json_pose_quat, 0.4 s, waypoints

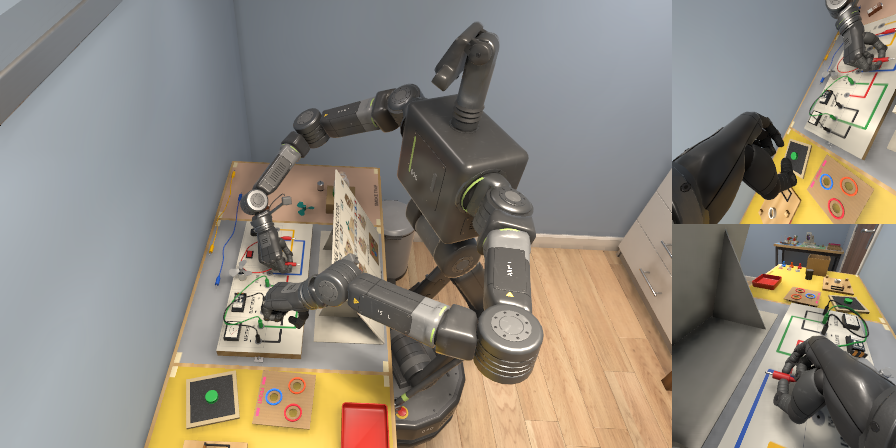R 389 -114 42, -49 20 -85, 38 93 0, 1, tips 17 35 106, 18 57 108, 7 44 65, -10 41 58, -21 41 53. L 487 196 250, 19 8 -98, -65 76 -6, 9, tips 18 -30 106, 18 -64 108, 6 -44 74, -10 -40 66, -21 -39 59. Base. Camera 599 761 1118, -26 -66 -70, -94 33 4
{"right": {"position": [0.389, -0.114, 0.042], "rotation": [0.271, -0.185, -0.943, -0.054], "gripper": 0.001, "thumb": [0.017, 0.035, 0.106], "index": [0.018, 0.057, 0.108], "middle": [0.007, 0.044, 0.065], "ring": [-0.010, 0.041, 0.058], "little": [-0.021, 0.041, 0.053]}, "left": {"position": [0.487, 0.196, 0.250], "rotation": [0.102, -0.347, 0.932, 0.003], "gripper": 0.009, "thumb": [0.018, -0.030, 0.106], "index": [0.018, -0.064, 0.108], "middle": [0.006, -0.044, 0.074], "ring": [-0.010, -0.040, 0.066], "little": [-0.021, -0.039, 0.059]}, "base": [0.000, 0.000, 0.000]}

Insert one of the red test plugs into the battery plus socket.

{"right": {"position": [0.426, -0.116, 0.107], "rotation": [0.184, -0.401, -0.894, -0.085], "gripper": 0.000, "thumb": [0.018, 0.038, 0.105], "index": [0.019, 0.052, 0.106], "ring": [-0.011, 0.043, 0.058], "little": [-0.021, 0.041, 0.052]}, "left": {"position": [0.486, 0.195, 0.250], "rotation": [0.102, -0.347, 0.932, 0.004], "thumb": [0.018, -0.029, 0.106], "index": [0.017, -0.064, 0.108], "middle": [0.006, -0.044, 0.075], "little": [-0.021, -0.039, 0.060]}, "base": [0.000, 0.000, 0.001]}
